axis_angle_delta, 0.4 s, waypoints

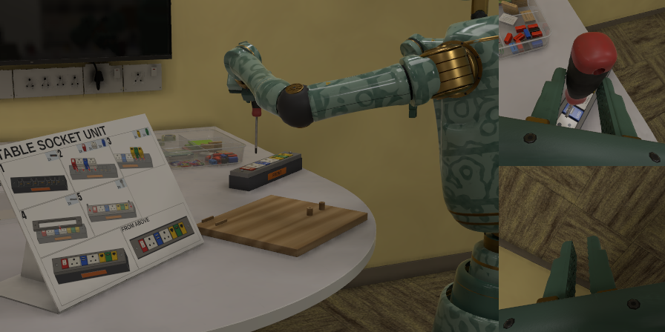R 482 -528 123, -2 -1 -100, -23 97 0, 13. L 669 102 234, 32 -77 -55, -92 -38 0, 33. Base. Camera -488 1837 545, 55 -80 -23, -83 -56 0

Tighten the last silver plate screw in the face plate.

right position: 0.0 0.0 0.0
left position: 0.1 7.9 -0.6; rotation: 0.01 0.07 1.00 0.5; gripper: 2.3
base: 0.0 0.0 0.0
